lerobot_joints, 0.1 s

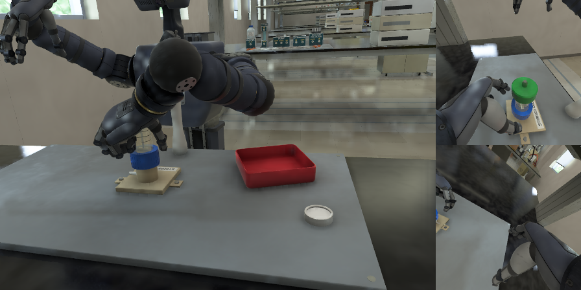R joints 126 27 -83 92 -91 97 -115, 519 -72 261, 0 0 -100, 100 0 0, 96, tips 15 -12 123, 21 106 124, 4 106 125, -13 107 122, -28 104 102. L joints 86 29 -52 43 110 -108 -32, 591 214 94, -49 -20 -85, -38 93 0, 77, tips 15 -1 125, 23 -93 126, 6 -93 125, -10 -40 66, -21 -39 60. Torso joints 662. Camera 1058 588 301, -86 -38 -35, -39 92 -6
{"right_j1.pos": 125.6, "right_j2.pos": 26.9, "right_j3.pos": -82.9, "right_j4.pos": 91.7, "right_j5.pos": -91.0, "right_j6.pos": 96.5, "right_j7.pos": -115.3, "right_grip.pos": 100, "right_thumb_x.pos": 14.9, "right_thumb_y.pos": -12.0, "right_thumb_z.pos": 123.1, "right_index_x.pos": 21.1, "right_index_y.pos": 105.6, "right_index_z.pos": 124.2, "right_middle_x.pos": 3.9, "right_middle_y.pos": 106.3, "right_middle_z.pos": 125.3, "right_ring_x.pos": -12.6, "right_ring_y.pos": 106.7, "right_ring_z.pos": 121.6, "right_little_x.pos": -28.2, "right_little_y.pos": 104.3, "right_little_z.pos": 102.2, "left_j1.pos": 85.8, "left_j2.pos": 29.3, "left_j3.pos": -51.7, "left_j4.pos": 43.3, "left_j5.pos": 109.9, "left_j6.pos": -108.4, "left_j7.pos": -31.8, "left_grip.pos": 81, "left_thumb_x.pos": 14.9, "left_thumb_y.pos": -0.5, "left_thumb_z.pos": 124.5, "left_index_x.pos": 23.3, "left_index_y.pos": -93.3, "left_index_z.pos": 125.6, "left_middle_x.pos": 5.8, "left_middle_y.pos": -92.7, "left_middle_z.pos": 125.3, "left_ring_x.pos": -9.9, "left_ring_y.pos": -40.3, "left_ring_z.pos": 66.4, "left_little_x.pos": -20.9, "left_little_y.pos": -39.4, "left_little_z.pos": 59.9, "t1.pos": 662.5}

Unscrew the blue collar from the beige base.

{"right_j1.pos": 125.4, "right_j2.pos": 27.1, "right_j3.pos": -82.9, "right_j4.pos": 91.9, "right_j5.pos": -91.1, "right_j6.pos": 96.4, "right_j7.pos": -115.3, "right_grip.pos": 100, "right_thumb_x.pos": 14.9, "right_thumb_y.pos": -12.0, "right_thumb_z.pos": 123.1, "right_index_x.pos": 21.1, "right_index_y.pos": 105.6, "right_index_z.pos": 124.2, "right_middle_x.pos": 3.9, "right_middle_y.pos": 106.3, "right_middle_z.pos": 125.3, "right_ring_x.pos": -12.6, "right_ring_y.pos": 106.7, "right_ring_z.pos": 121.6, "right_little_x.pos": -28.2, "right_little_y.pos": 104.3, "right_little_z.pos": 102.2, "left_j1.pos": 82.4, "left_j2.pos": 32.6, "left_j3.pos": -51.2, "left_j4.pos": 52.4, "left_j5.pos": 111.9, "left_j6.pos": -105.6, "left_j7.pos": -27.3, "left_grip.pos": 77, "left_thumb_x.pos": 14.9, "left_thumb_y.pos": -3.6, "left_thumb_z.pos": 124.5, "left_index_x.pos": 23.3, "left_index_y.pos": -91.3, "left_index_z.pos": 125.6, "left_middle_x.pos": 5.8, "left_middle_y.pos": -89.7, "left_middle_z.pos": 125.3, "left_ring_x.pos": -9.7, "left_ring_y.pos": -40.4, "left_ring_z.pos": 66.8, "left_little_x.pos": -20.6, "left_little_y.pos": -39.4, "left_little_z.pos": 60.0, "t1.pos": 663.3}
